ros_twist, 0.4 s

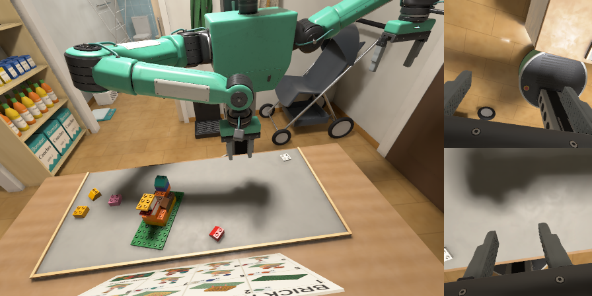R 492 -142 137, 0 0 -100, -7 -100 0, 50. L 398 370 320, 0 0 -100, 0 -100 0, 110. Base. Camera 954 -251 567, -76 9 -65, 17 98 -7

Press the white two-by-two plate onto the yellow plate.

right_twist: {linear: {x: -0.094, y: 0.250, z: -0.065}, angular: {x: -0.01, y: 0.01, z: 0.25}}
right_gripper: {position: 0.050}
left_twist: {linear: {x: 0.000, y: 0.001, z: 0.000}, angular: {x: 0.00, y: 0.00, z: 0.00}}
left_gripper: {position: 0.110}
cmd_vel: {linear: {x: 0.000, y: 0.000}, angular: {z: 0.000}}
